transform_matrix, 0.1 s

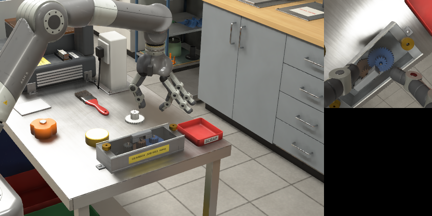R 698 117 160, 0 0 -100, 64 -77 0, 44, tips 0 -40 176, 30 120 161, 0 28 178, -30 120 161. Camera -233 -1142 919, 55 71 -44, 80 -60 2
matrix: 0.768 0.640 -0.003 0.698 0.640 -0.768 -0.001 0.117 -0.003 -0.001 -1.000 0.160; gripper: 0.044; thumb: 0.000 -0.040 0.176; index: 0.030 0.120 0.161; middle: 0.000 0.028 0.178; ring: -0.030 0.120 0.161

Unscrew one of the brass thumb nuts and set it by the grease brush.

matrix: 0.918 0.396 -0.003 0.728 0.396 -0.918 0.000 0.098 -0.003 -0.001 -1.000 0.151; gripper: 0.034; thumb: 0.000 -0.036 0.175; index: 0.030 0.124 0.157; middle: 0.000 0.022 0.176; ring: -0.030 0.124 0.157
